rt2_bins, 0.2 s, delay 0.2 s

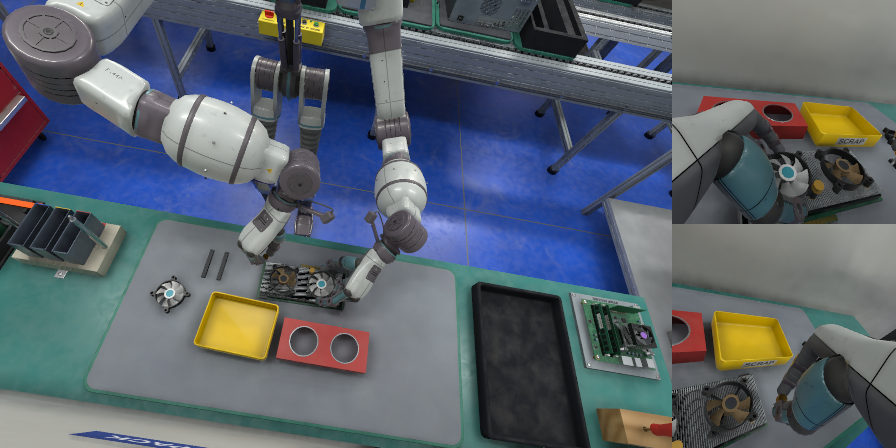R 629 73 113, 0 0 -100, 72 -69 0, 0, tips 21 43 153, 24 71 155, 9 55 80. L 655 233 45, 1 -70 -71, -100 0 -1, 44, tips 26 -14 153, 24 -102 155, 9 -56 79. Camera 941 196 888, -49 4 -87, -13 98 12

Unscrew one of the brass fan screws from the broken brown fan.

0 126 98 143 128 128 128 255 128 128 128 128 128 128 128 128 128 128 122 147 128 128 128 151 128 130 128 128 126 128 128 128 128
